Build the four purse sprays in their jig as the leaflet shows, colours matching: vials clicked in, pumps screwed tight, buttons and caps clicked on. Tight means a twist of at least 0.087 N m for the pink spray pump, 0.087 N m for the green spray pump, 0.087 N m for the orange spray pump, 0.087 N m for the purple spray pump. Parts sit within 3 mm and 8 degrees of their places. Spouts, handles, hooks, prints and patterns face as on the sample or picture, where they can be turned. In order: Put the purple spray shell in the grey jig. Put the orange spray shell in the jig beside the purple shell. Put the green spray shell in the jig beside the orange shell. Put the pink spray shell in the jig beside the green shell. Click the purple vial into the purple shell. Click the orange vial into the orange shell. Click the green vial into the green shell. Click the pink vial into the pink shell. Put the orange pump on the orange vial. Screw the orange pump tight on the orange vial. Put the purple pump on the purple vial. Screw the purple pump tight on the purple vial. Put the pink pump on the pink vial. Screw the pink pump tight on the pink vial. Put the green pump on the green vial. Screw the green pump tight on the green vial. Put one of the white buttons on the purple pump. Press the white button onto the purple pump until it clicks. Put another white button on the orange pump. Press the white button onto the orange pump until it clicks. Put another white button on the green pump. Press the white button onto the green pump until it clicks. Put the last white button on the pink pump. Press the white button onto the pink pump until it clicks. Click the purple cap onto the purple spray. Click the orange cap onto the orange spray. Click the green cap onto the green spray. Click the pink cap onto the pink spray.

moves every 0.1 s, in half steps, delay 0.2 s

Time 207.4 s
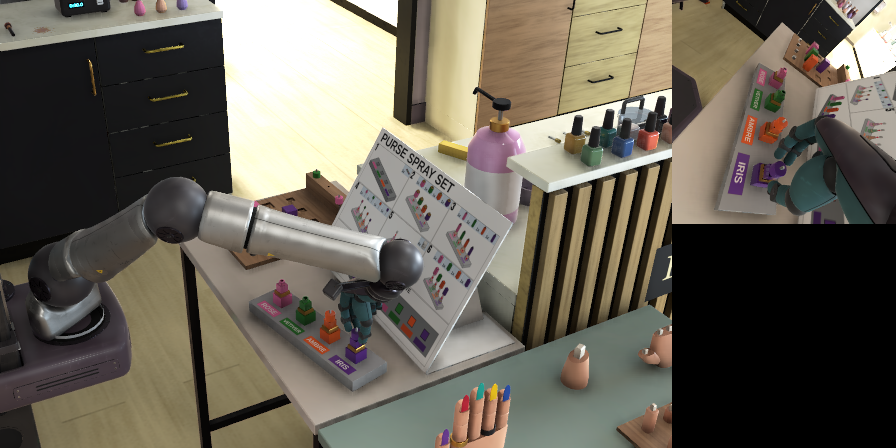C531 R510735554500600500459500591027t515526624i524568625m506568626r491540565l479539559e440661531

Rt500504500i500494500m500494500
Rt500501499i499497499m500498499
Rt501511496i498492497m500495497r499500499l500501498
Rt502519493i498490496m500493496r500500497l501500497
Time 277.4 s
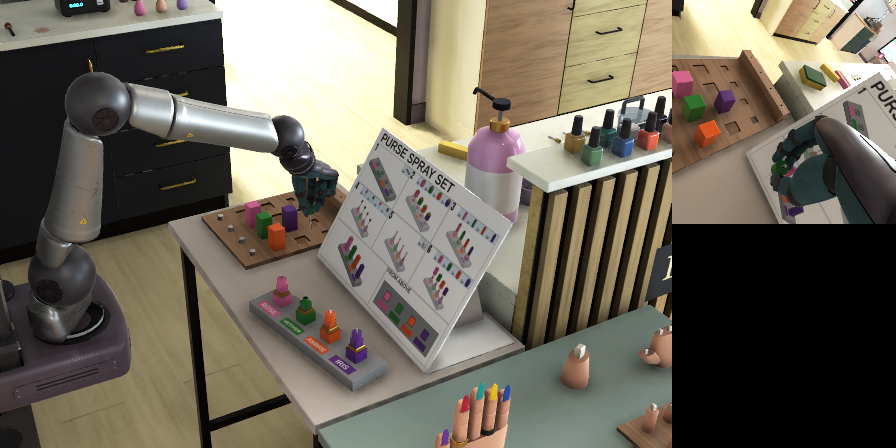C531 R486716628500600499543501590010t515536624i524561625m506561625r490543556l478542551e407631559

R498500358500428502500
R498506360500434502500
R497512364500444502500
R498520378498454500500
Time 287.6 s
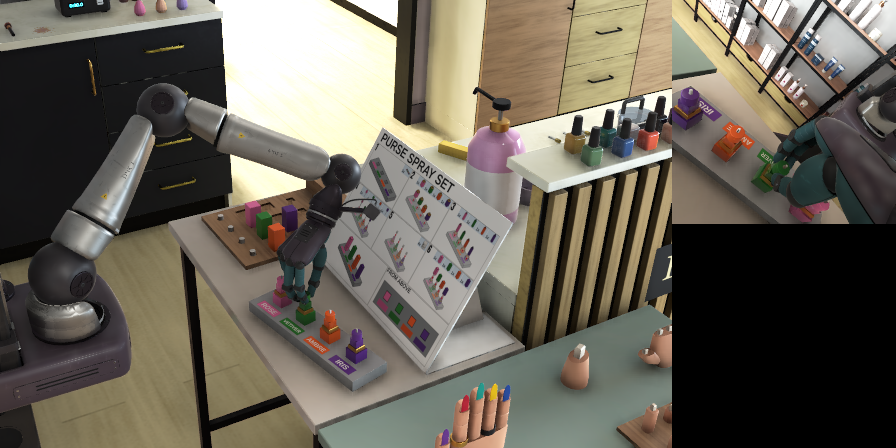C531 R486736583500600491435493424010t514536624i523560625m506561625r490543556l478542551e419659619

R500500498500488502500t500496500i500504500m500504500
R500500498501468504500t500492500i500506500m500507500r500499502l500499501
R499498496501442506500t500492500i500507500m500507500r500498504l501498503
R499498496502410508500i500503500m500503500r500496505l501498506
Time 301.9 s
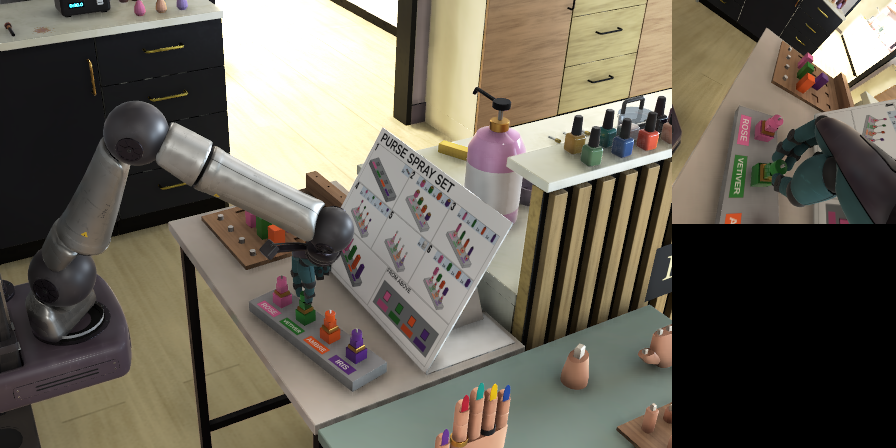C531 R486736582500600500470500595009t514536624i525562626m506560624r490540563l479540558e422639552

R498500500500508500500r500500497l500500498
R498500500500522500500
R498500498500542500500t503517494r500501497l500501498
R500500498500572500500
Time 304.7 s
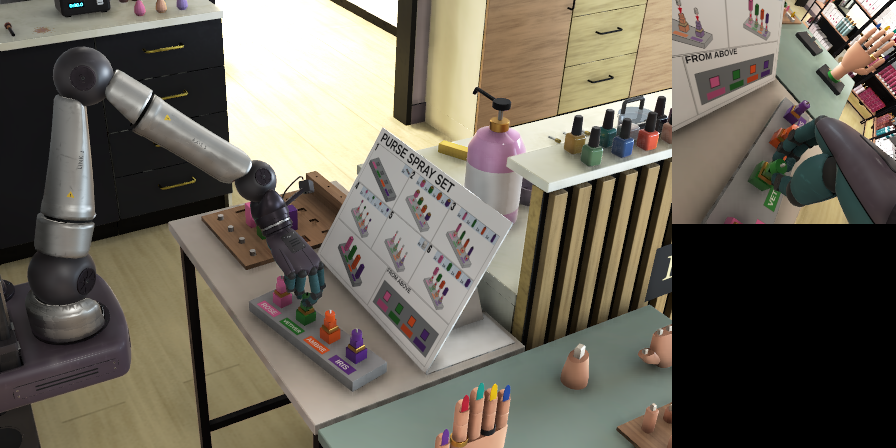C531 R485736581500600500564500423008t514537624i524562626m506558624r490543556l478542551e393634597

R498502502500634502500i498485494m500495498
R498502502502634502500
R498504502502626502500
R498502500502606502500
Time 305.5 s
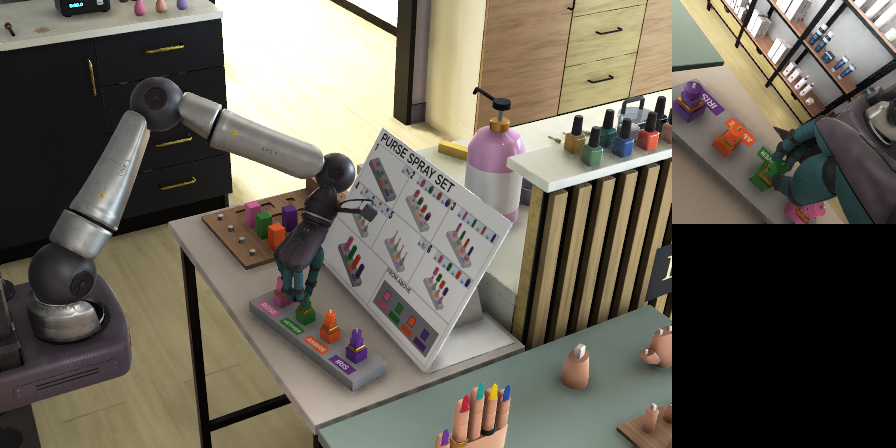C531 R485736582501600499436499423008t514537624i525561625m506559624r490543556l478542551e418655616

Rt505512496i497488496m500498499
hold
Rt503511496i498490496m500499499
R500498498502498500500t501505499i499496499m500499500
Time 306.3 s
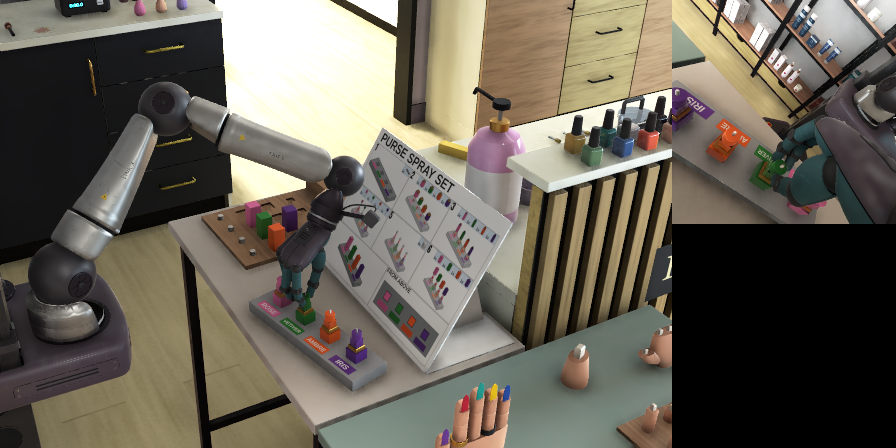C531 R485736582500600500429500430011t514535624i525562626m506559625r490543556l478542551e421656615

R500498498500454500500i499504500m500506501r500499503l501497503
R499498496500424500500t501496500i499501500r500498507l501498505
R499498496502398500500t500499500l500499503
R500498498500380500500r500500504l500500502
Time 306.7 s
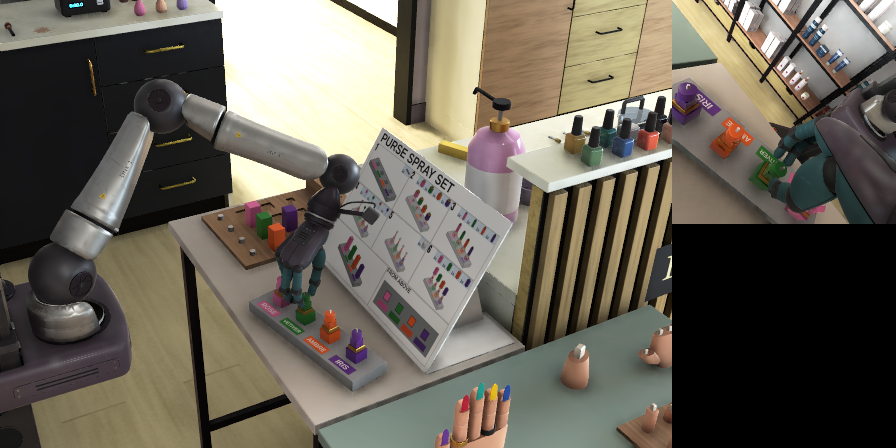C531 R485736582500600500438500421026t515527624i524569626m506567625r490542559l478540553e418655615

R500498498500372500500r500500502l500500502
R500500498500368500500r500500502
R500500498500366500500
R498500498500366500500r500500502l500500502
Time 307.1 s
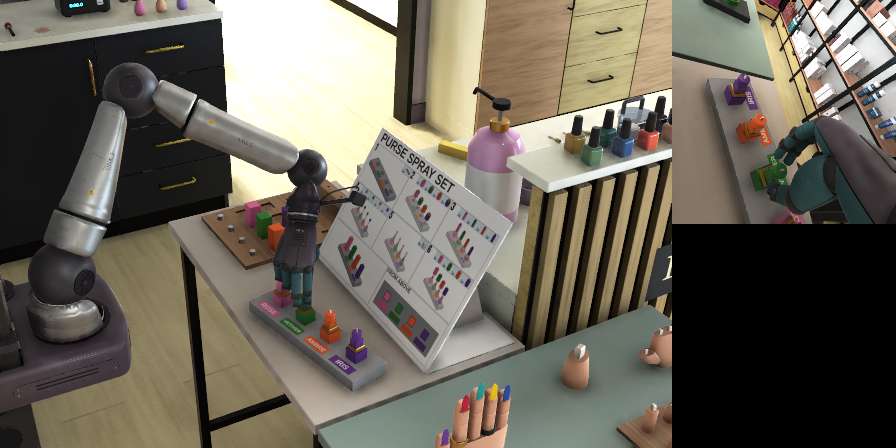C531 R486736582500600500495500400027t515526624i524568626m506568625r490541564l478539556e405645612

R498500500500366498500
R498500500502374498500
R498500500502382498500l501500501
R498500498502396498500
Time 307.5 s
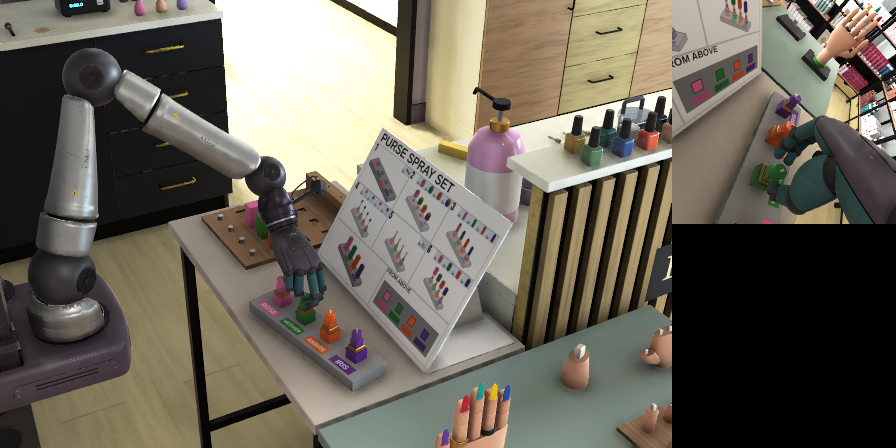C531 R486736582499600500565501424027t515526624i524568626m506568625r490541566l478539559e393634597

R499496496500416498500
R499496496500434498500
R500496498500444498500
R500498498502448498500
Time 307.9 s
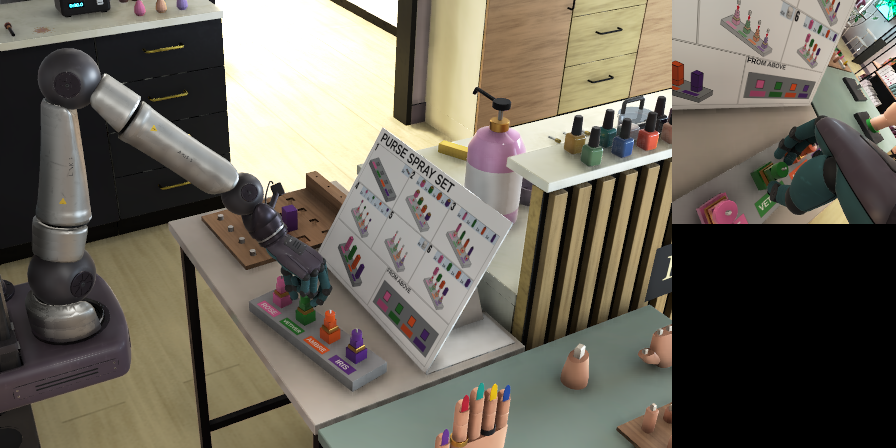C531 R485737582499600500597501476027t515526624i524568626m506568625r490541566l479539560e390629579

R501496496502450498500
R501496496500450500500e510500457
R499496496500450500500
R500496500500448500500
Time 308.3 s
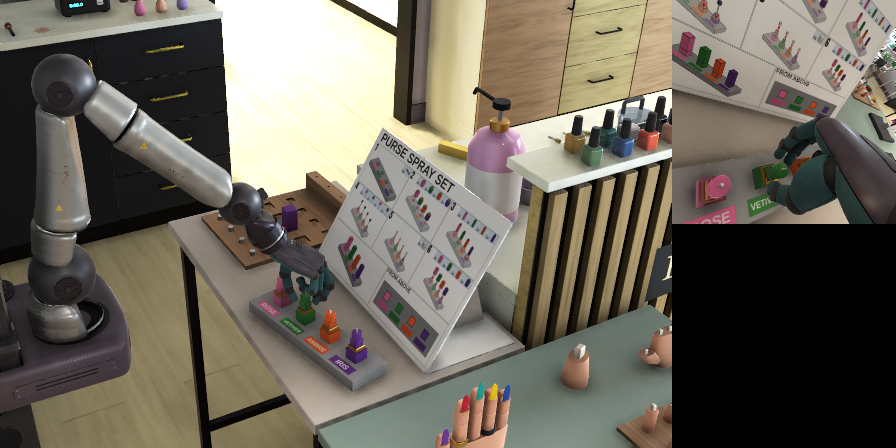C531 R485736582499600500600501506027t515526624i524568626m506568625r490541567l479539560e391628570

R500498498502448498500
R500498498502446498500
R502498498502428498500
R502498500502406500500
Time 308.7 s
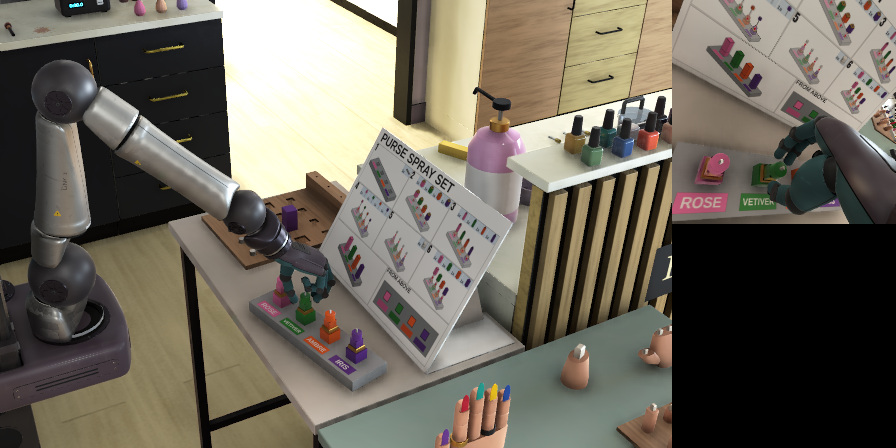C531 R485736582499600499594501534027t515526624i524568626m506568625r490541567l479539560e393628564

R502496500502400500500
R500498498502410498500
R499498496502436498500
hold
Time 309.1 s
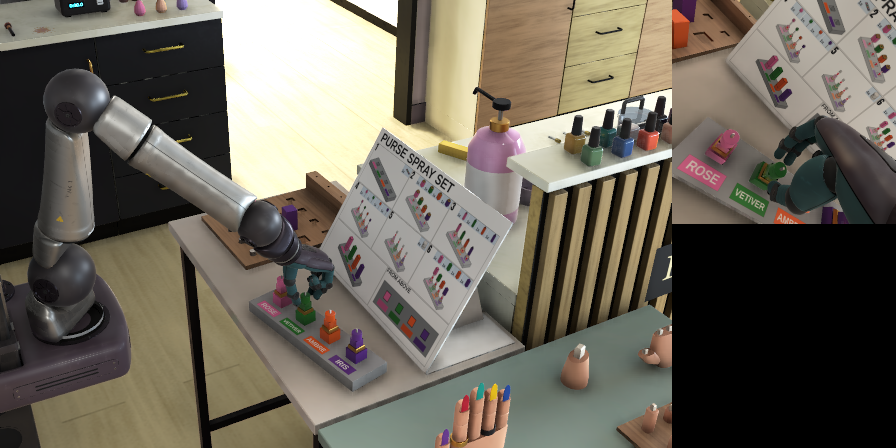C531 R486736582499600500569501572027t515526624i524568626m506568625r490541567l479539560e401630558

hold
hold
hold
Rt500503500i500496500m500498500
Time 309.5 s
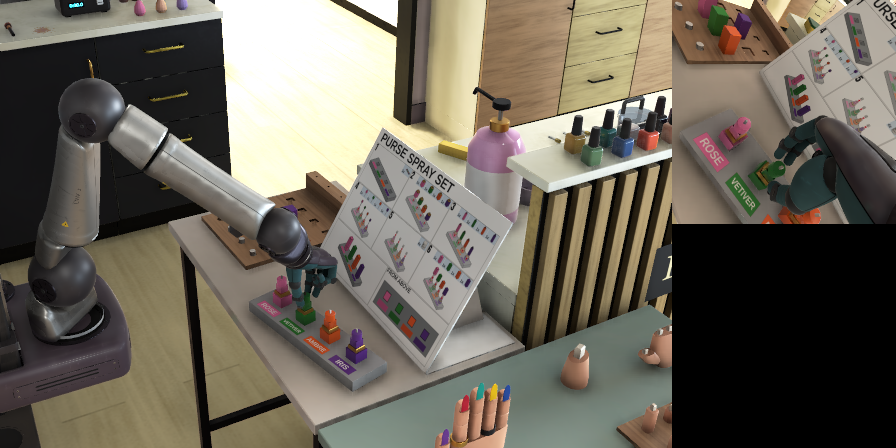C531 R486736581500600500546500589027t515526624i524568626m506568625r490541567l479539560e406632555

Rt500505500i500494500m500495500
R496500501t500505500i500494500m500495500
Rt500505500i500493500m500495500
Rt500505500m500495500
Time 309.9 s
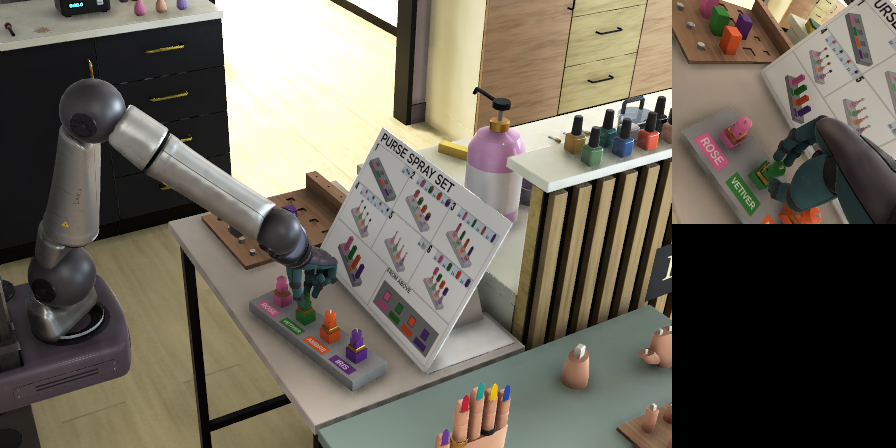C531 R486736581500600500546500589020t515529624i524563626m506564625r490541567l479539560e406632555

Rt500502499i500497499m500499499
Rt501512496i499493497m500496498r500500498l500500498
Rt503521492i498489495m500493496r500500497
Rt503526490i497486495m499490496l501500497
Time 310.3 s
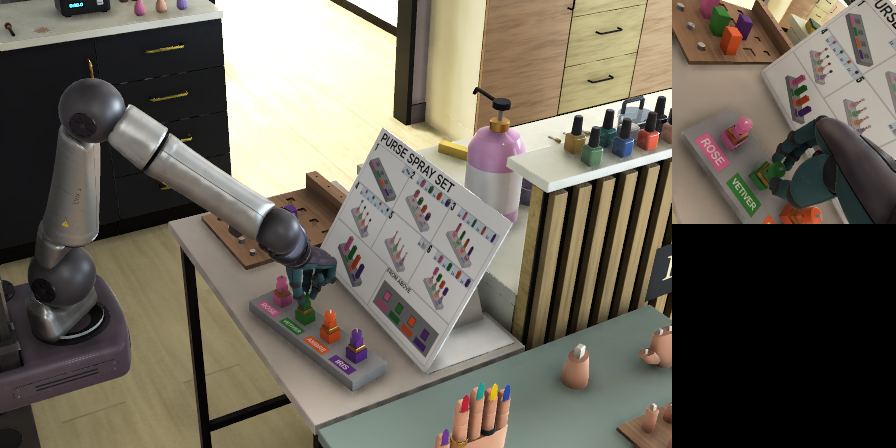C531 R486736581500600500546500589014t515531625i524560626m506560625r490541566l479539560e406632555

Rt504524490i497485494r500500497
Rt504523491i497484494r500500497l501501497
R498498498500504500500t504514495i497486495m500497499r500500497
R498500498500508500500r500500497l500500498
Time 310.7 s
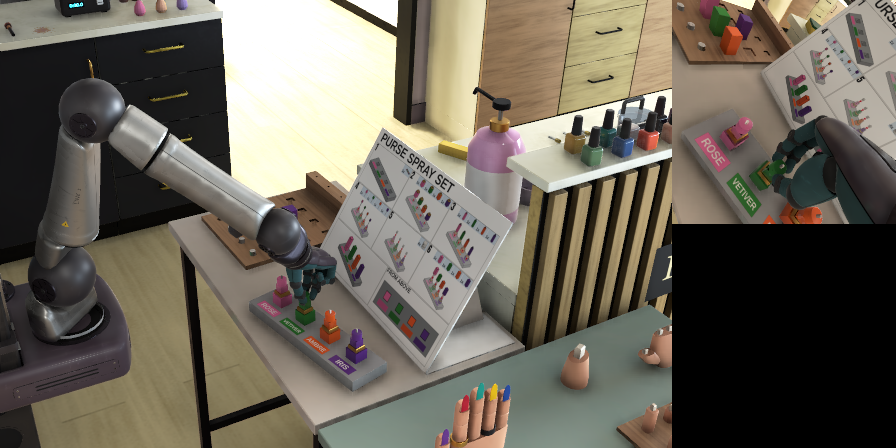C531 R486736581500600500546500589008t514536623i525561626m505556623r490541563l479539556e406632555

R498500498500524500500r500500497l500500498
R498500500500544500500t504515495l500500498
R498500500500568500500r500501497l500501498
R498500498500586500500
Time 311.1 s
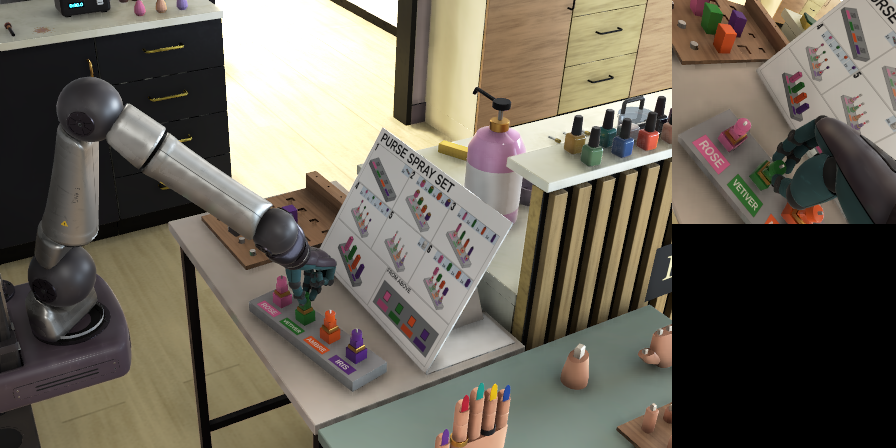C531 R486736581500600500553500585008t514535623i524561626m505556623r491541559l479540553e405631556

R496500499498594500500
R496500499498582500500t505518493i497485494m500497498r499501499l500501499
R498498500500566498500t505521492i497483494m500495498
R500500500500554498500t505523491i497482493m500494497r499501499
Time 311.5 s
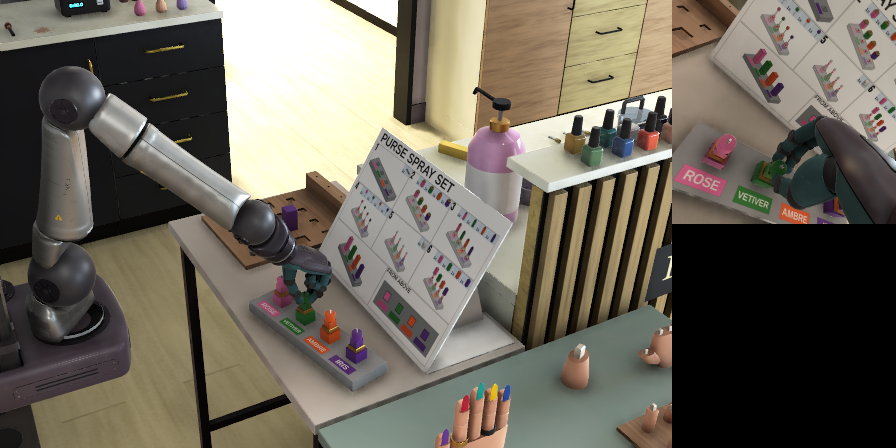C531 R485736581499600500586501551008t514535623i524561626m505556623r491541557l479541552e397629560

R500498500500548498500t505520492i497483494m500496498r500501499
R498500500500546500500t505515495i498486495m501499499
R498500500500546500500
R498500498500548500500t505516495i497485495m500497499
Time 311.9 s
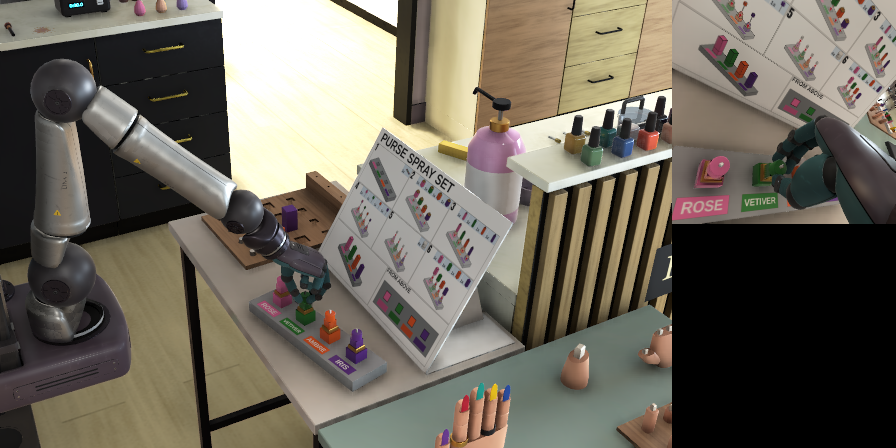C531 R485736581500600500597500522008t514536623i524561626m505555623r490543556l478542551e393628566

R500500500500550500500t505519493i496484494m500495498
R500500500500550500500t506521491i496483493m499494497
R500500500500550498500t506522491i497482493e496504550
R500500498500552500500
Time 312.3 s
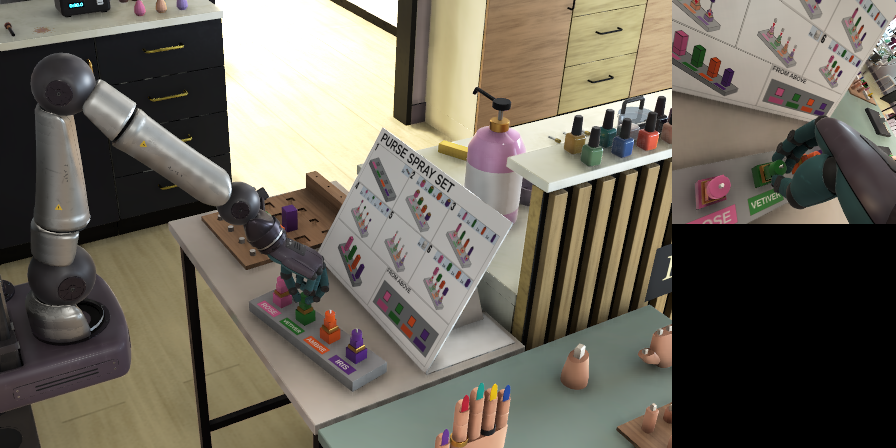C531 R485736582499600500600501496008t514535624i524561626m506556623r490543556l478542551e390628573

R500498498500572500500t507522491i496482493m500496498
R500498500498598500500
R500498500498604498500
R498498502498594498500
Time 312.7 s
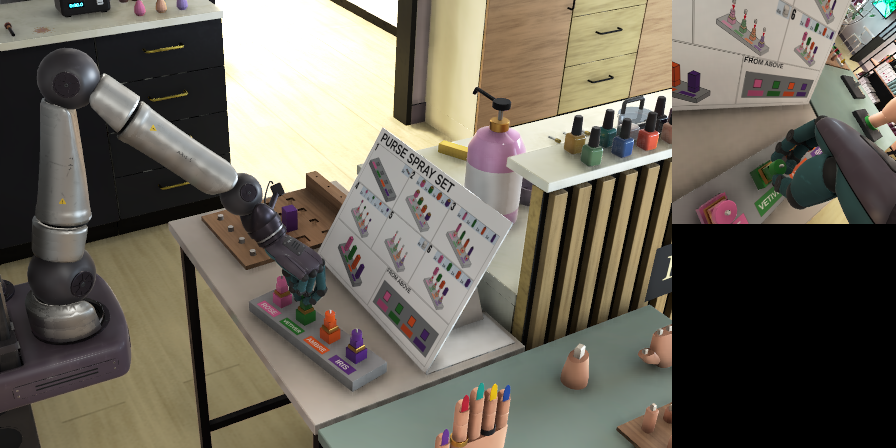C531 R485737582499600501593501462006t513536623i525560626m505555622r490543556l478542551e390629581

R498498500500576498500t507521492m500497499
R498498500500564500500t507515495i496484494m501500500
R498500498500556500500t506512496i496485495m501501501
R500500498500552502500
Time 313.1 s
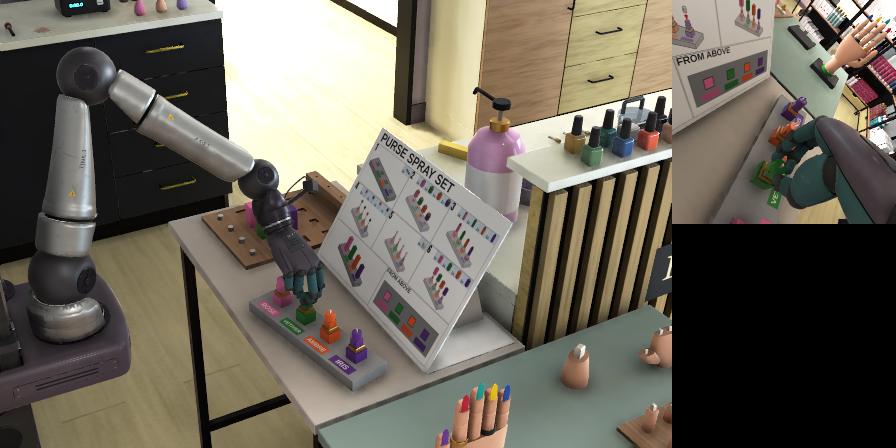C531 R485736582500600500562500421007t514536623i525561626m505555623r490543556l478542551e393634596

R500500498500552502500t506512496i497486495
R500500500500552502500
R498500500500552500500
R498500500500552500500t507512496
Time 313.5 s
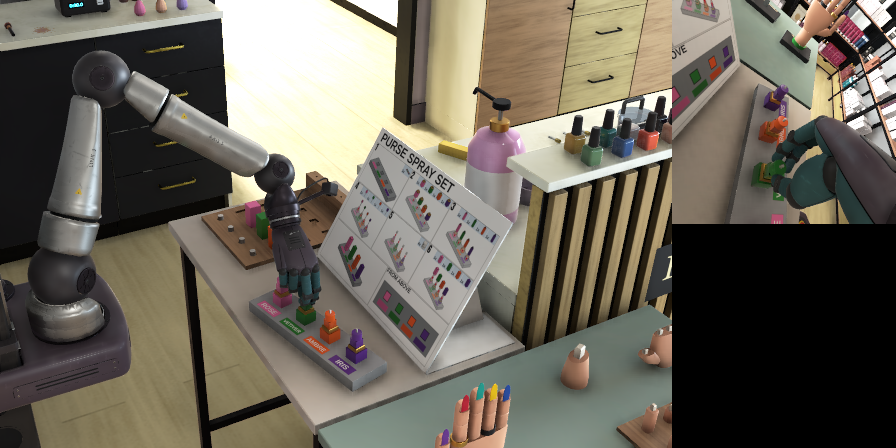C531 R485736582500600500535500406008t514535624i525560626m506556624r490543556l478542551e397638604

R500498498500552500500t508515495i496485494m500498499
R500498498500552500500t508518493i496484493m500496498
R500500498500540500500t509520493i496483493m499495498
Rt509521492
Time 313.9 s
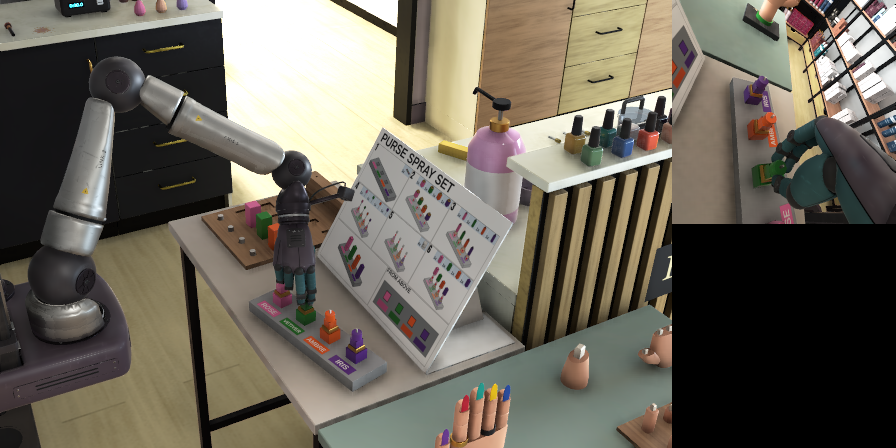C531 R485736582500600500506500400008t513535624i525560626m506556624r490543556l478542551e402643610

R500498498i496483493m500495498
Rt511521492
Rt511520492m500496498
Rt511519493i496484494
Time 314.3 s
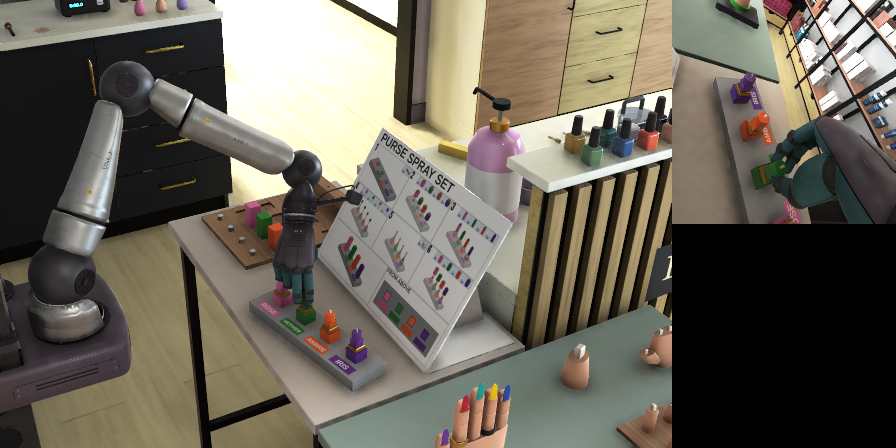C531 R485737582500600499493499400007t512536623i525559625m506556624r490543556l478542551e405646613

R500498498502504500500t511518493i496485494m500497498
R500498498502512500500t512517493
R500498498500520500500t512517494
R500498498500526500500
R500498498500524502500t512519493i496483493m500495498
Rt513519493
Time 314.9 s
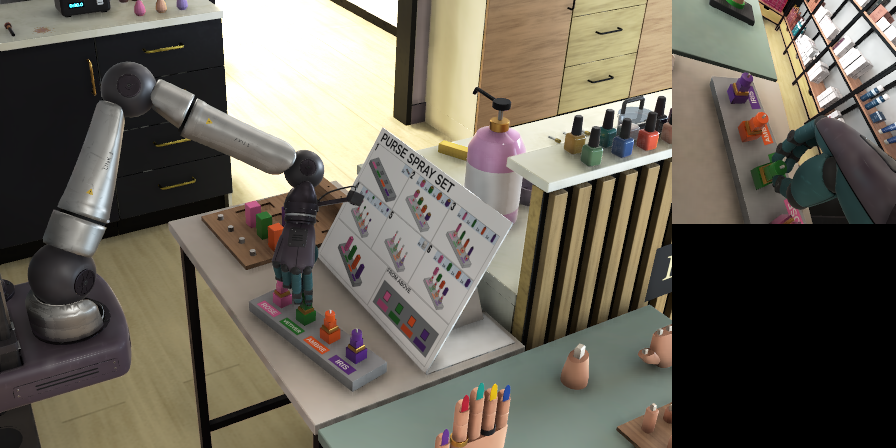C531 R485737582500600500488500401008t512535623i524560626m506557624r490543556l478542551e406646613

R500500498500510500500i497484494
Rt514519493
hold
hold
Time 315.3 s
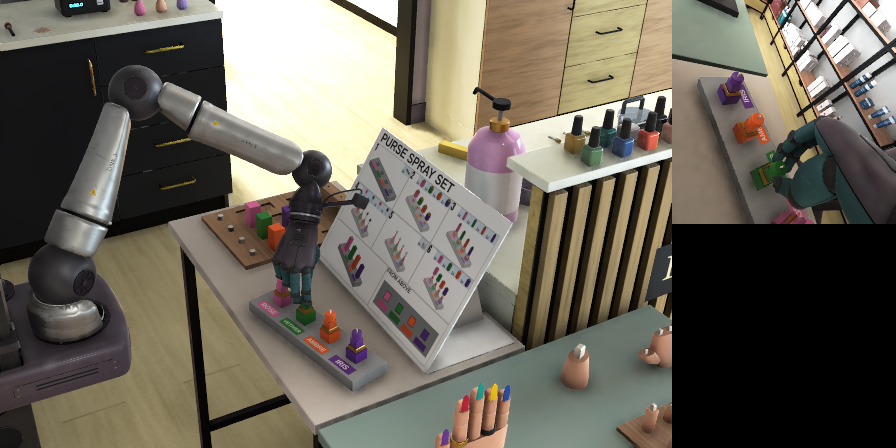C531 R485736582500600500478500402008t512535623i524560626m507557624r490543556l478542551e408648614

R500498498502496500500t512515495i496487495m499497498
R500498498502492500500t505506498i498495498m500499499
R500498498500488500500t500499500i500501500m500501500
R500494498500488500500t500497500i500502500m501503500
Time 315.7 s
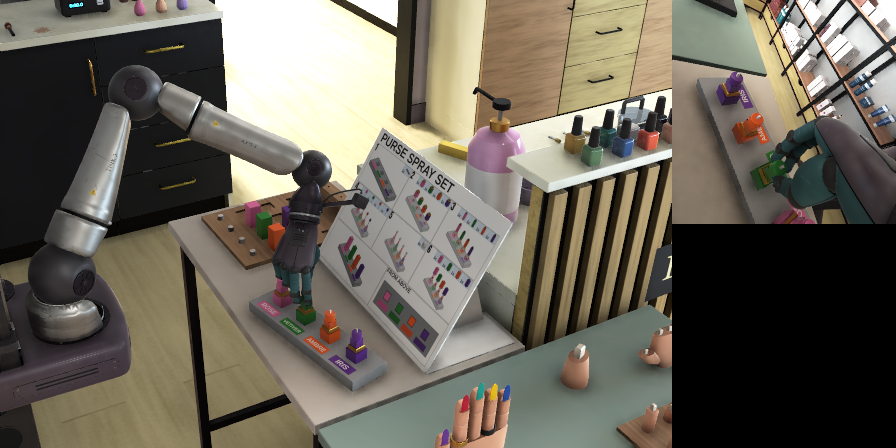C531 R485736582500600500478500402008t512536623i525559626m506556623r490543556l478542551e408648614

R500482498t501495500i500504500m500504500
R500468498t503491501i500509500m500510501r500500503l500500502
R498460498t503492501i499508500r500499504l500499503
R498460498t502495501i499504500m500506501r500498507l501498506
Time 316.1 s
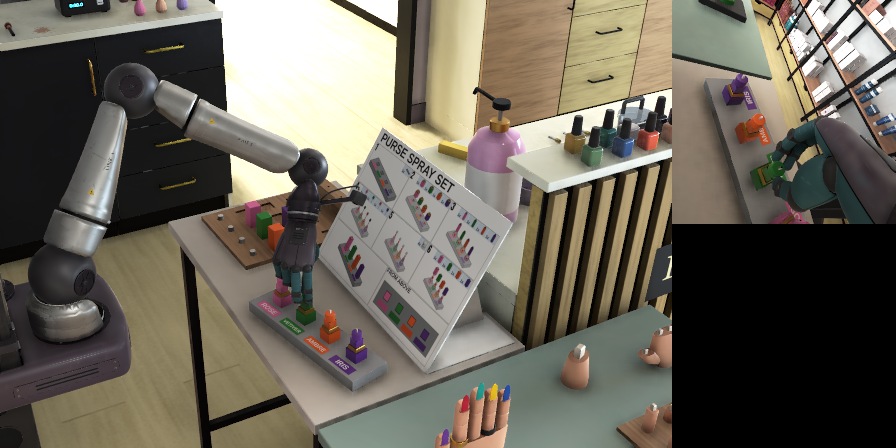C531 R485735582500600500484500401016t512531623i525563626m507561624r490543556l478542551e407647613

R497472496
Rt501500500i499499500r500501503l500500503
Rr500500502l500500502
Rr500500502l500500502
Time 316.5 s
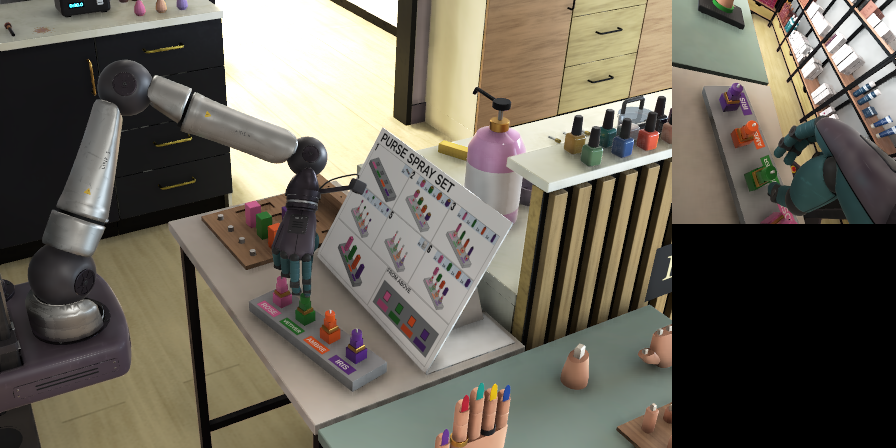C531 R485729582500600500484500401029t514525624i525569626m507568625r490541563l479539557e405645611

hold
Rr500499501
Rt500499500i500502500
Rt500491502i499511502m499493496
Rt500478502i496524502m498479478
Rt500469499i493530498m499477462
Rt501472497i493524496m500486461r500500501
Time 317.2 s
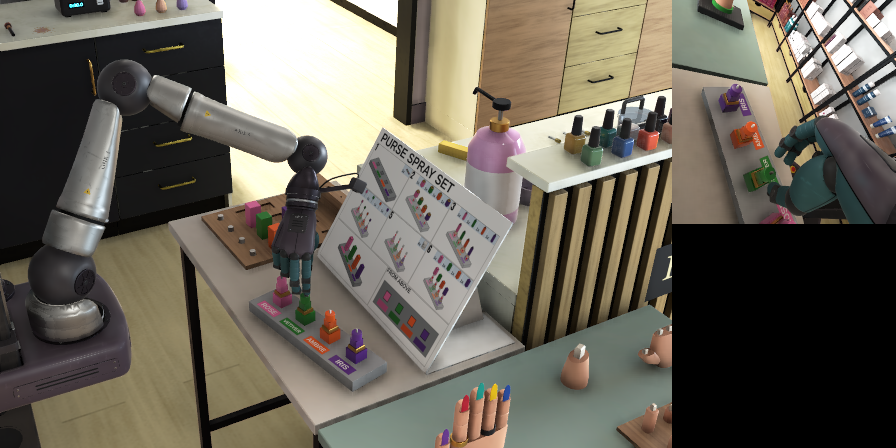C531 R485729582500600500484500401031t515523625i524572626m506567624r490540565l479540559e404645611

Rm501497475
Ri498506498m501499490l500499501
Rm501499494
hold
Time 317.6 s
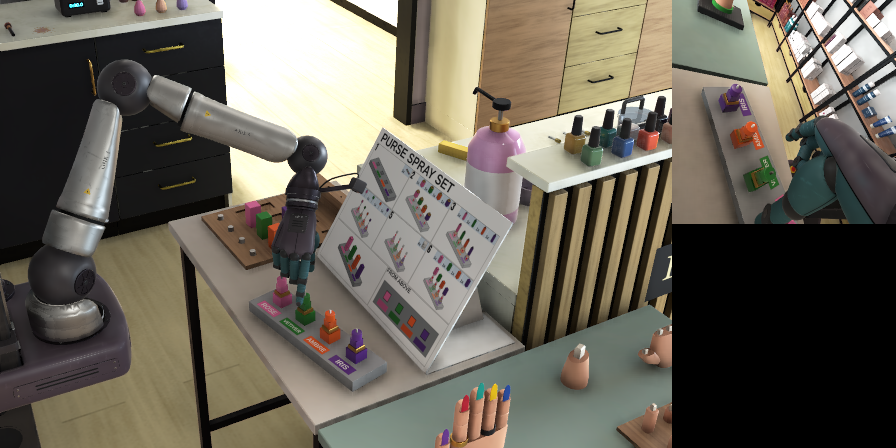C531 R485729582500600500484500401069t515490624i516604624m506544580r490540566l479540559e405645611

hold
hold
hold
R494490509500484500500t499508501i499492502
R487482525500466500500t499516501i499482502
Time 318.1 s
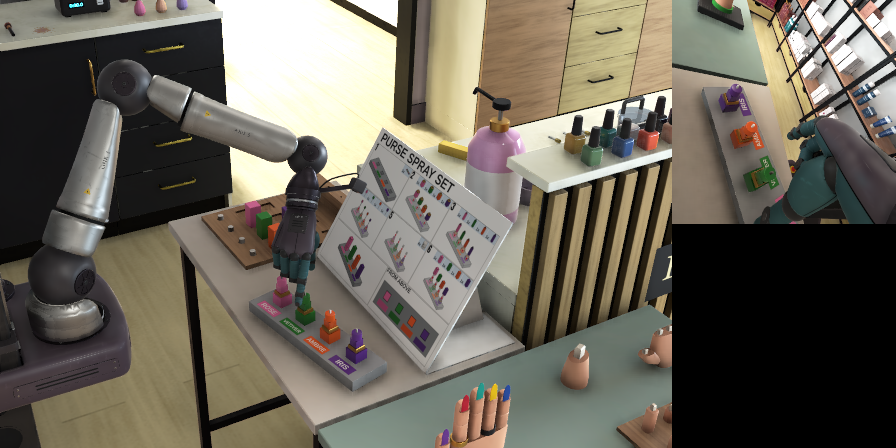C531 R485729582500600500484500401072t516488623i516606624m507543574r490540566l478539560e405645611

R475478546500436500500t500515501
R467482562500410500500t500512500i500489500
R463488571500388500500t500512500i500490500
R463494571500376500500t500514500i500489500
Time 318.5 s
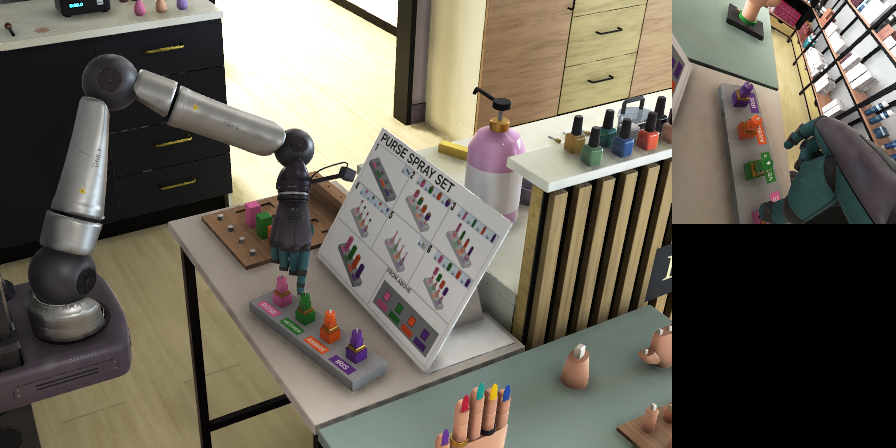C531 R483727587500600500507500400048t515503624i515589626m507543574r490540566l478539560e399641609

R464500566500370500500t500512500i500489500
R466502564500368500500t500510500i500488500
R467502562500368500500t500508500i500494500
R469502557500372500500t500507500i500493500
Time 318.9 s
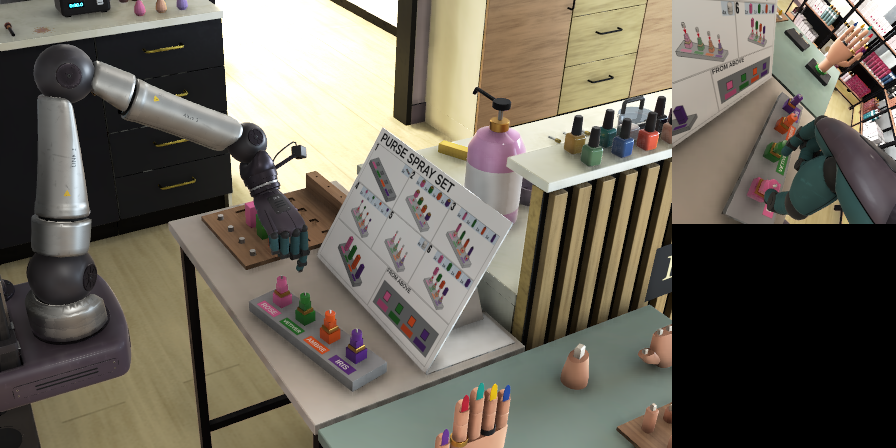C531 R477726599500600500569500428027t515518625i515576626m507543574r490540566l478539560e384631593

R473502548502386500500t501503499i501492499r500500499l500500499
R477500539502402500500t502515496i503480495m500500498r500500497l501501498
R480500535502414500500t501505499i501493499m499500500r500500499l501500500
R484500530502424500500t499498501i499505501r500500501
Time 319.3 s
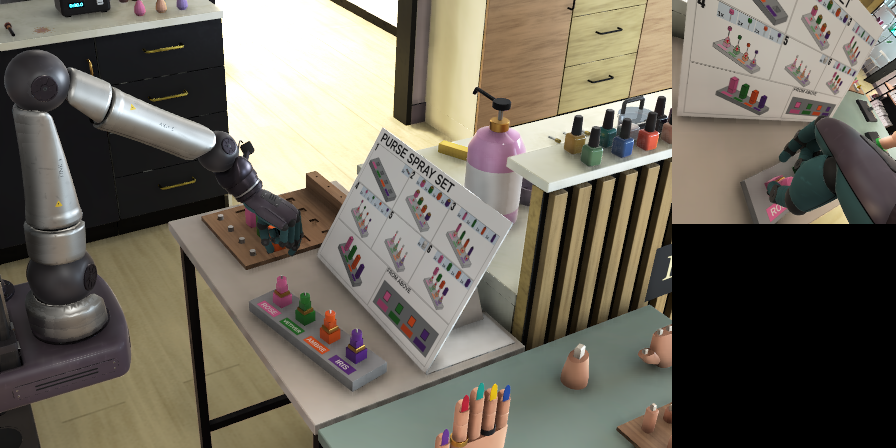C531 R472726608499600499600501490014t515526624i515566625m507543574r490540566l478539559e380627573

R487500525500432500500l500500501
R488500523500436498500t499496501
R490500520500440498500
R488500521502438498500
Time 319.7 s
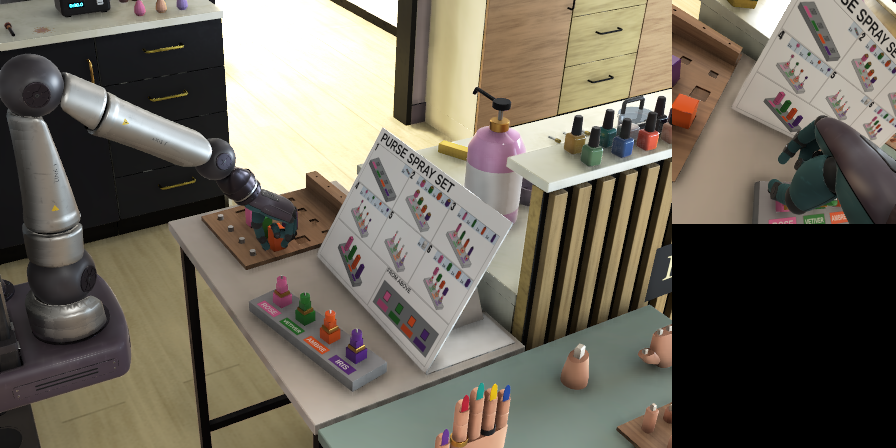C531 R469727613499600500594501533012t515527624i515565625m506543574r490540566l479539560e379627567

R489500525502436500500
R487500527502430500500
R486500531502426500500
R483500536502414500500e539506531
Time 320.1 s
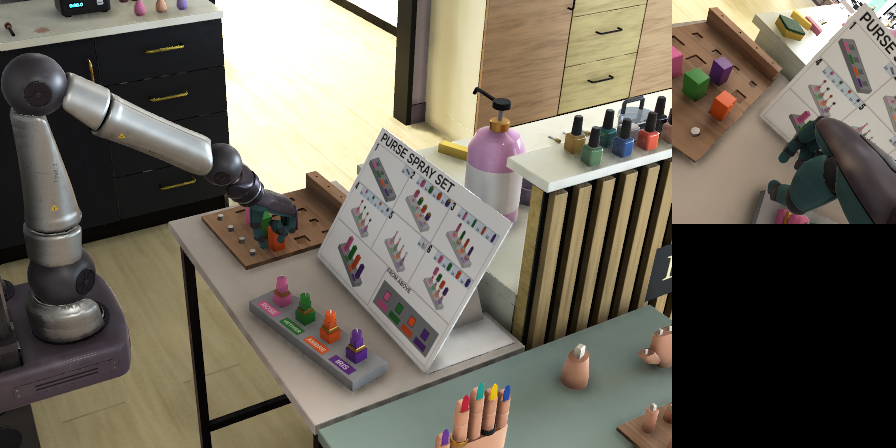C531 R468727617499600499577501563013t515527624i515566625m506543574r490540566l479539560e380627568

R478502545502396500500
R474504552502380500500
R471506557504372499500
R469508559504368501500
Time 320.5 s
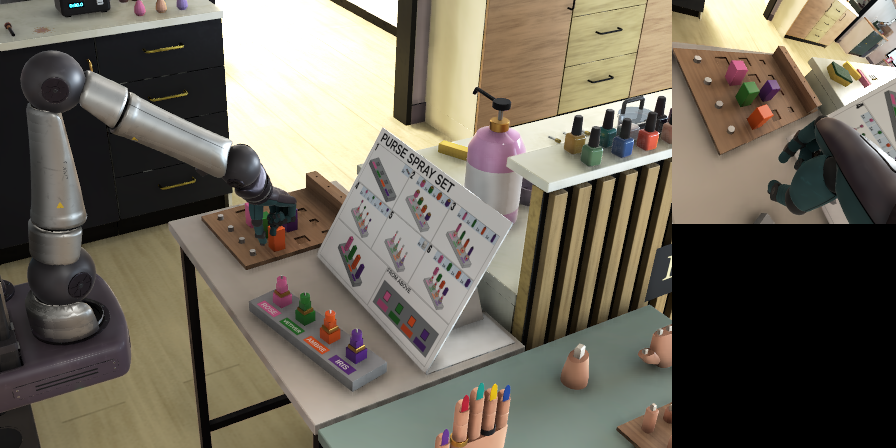C531 R465728623500600498537502593013t515527624i515566625m506543574r490540566l479539560e386627574

R466510562502368502500
R464516566500370502500
R461522571500376502500e573546577
R466528562500396502500e559546572
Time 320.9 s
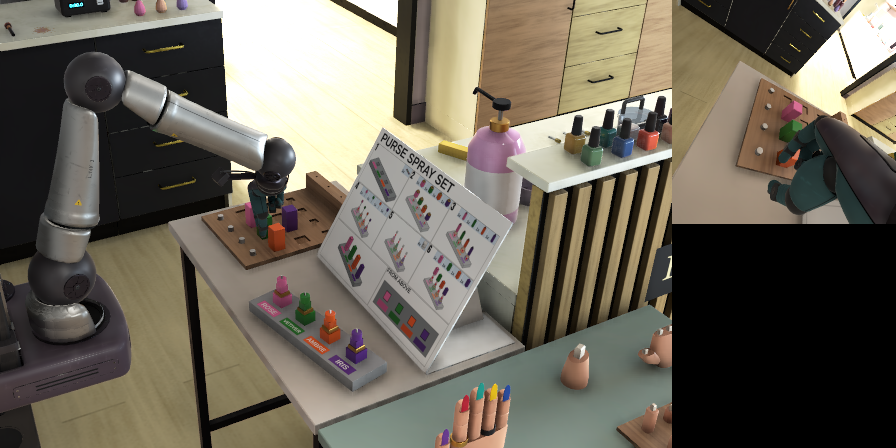C531 R460729634501600499464501593013t515527624i515566625m506543574r490540566l479539560e400632584

R473532546500420502500
R483528528500450502500
hold
R496506503502490500500
